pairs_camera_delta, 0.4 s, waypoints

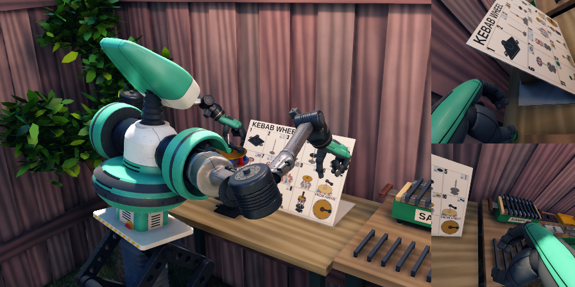R 333 86 1375, -3 87 50, 92 -17 34, 34, tips 15 22 124, 24 71 126, 6 71 126, -10 40 66, -22 39 59. L 85 5 2012, 13 94 31, -98 7 20, 36, tips 15 -21 125, 24 -72 126, 6 -72 125, -10 -40 66, -22 -39 60. Base. Camera 888, -5 -93 -36

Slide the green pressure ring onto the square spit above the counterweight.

R: position x=+0 y=-1 z=+0 grip=-1 thumb thumb_x=+0 thumb_y=+1 thumb_z=+0 ring ring_x=+0 ring_y=+0 ring_z=+0 little little_x=+1 little_y=+1 little_z=-1 | L: position x=+12 y=+35 z=+47 rotation rx=+0.9 ry=-19.5 rz=-1.9 grip=-1 thumb thumb_x=+0 thumb_y=-1 thumb_z=+0 index index_x=+0 index_y=+0 index_z=+0 middle middle_x=+0 middle_y=+0 middle_z=+0 ring ring_x=+0 ring_y=-1 ring_z=+0 little little_x=+0 little_y=+0 little_z=+0 | base forward=+0 left=+0 turn_left=+0.0
